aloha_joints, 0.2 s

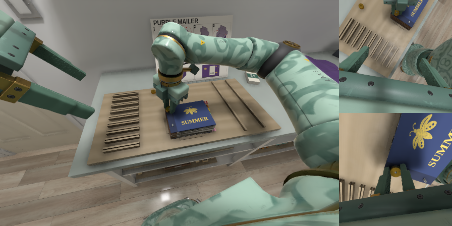R joints 104 37 -80 116 -129 120 105, 465 -127 84, 1 2 -100, -92 -39 -2, 22. L joints 139 44 -89 119 149 -84 23, 415 68 266, 8 -46 -88, -99 -17 0, 110. Torso joints 196. Base. Head -21 51. Camera 203 -27 402, 58 -22 -78, -36 -93 0
[2.427, 0.760, -1.549, 2.079, 2.596, -1.471, 0.396, 1.00, 1.807, 0.643, -1.402, 2.025, -2.246, 2.095, 1.839, 0.20, 0.196, 0.000, 0.000, 0.000, -0.366, 0.894]

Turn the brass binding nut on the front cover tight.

[2.427, 0.759, -1.549, 2.079, 2.596, -1.471, 0.396, 1.00, 1.798, 0.642, -1.391, 2.024, -2.259, 2.109, 1.916, 0.00, 0.196, 0.000, 0.000, 0.000, -0.365, 0.894]
